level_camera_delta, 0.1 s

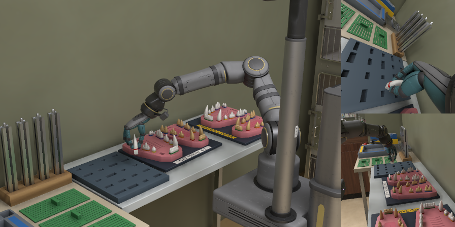R -121 700 1598, 1 100 0, -99 1 -11, 10, tips 13 26 105, 18 49 106, 3 48 106. Base. Camera 1605, 0 34 94, 100 0 0

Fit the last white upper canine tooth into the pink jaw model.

R547498541500460501490t502510498i499493498m500497499 B500500500
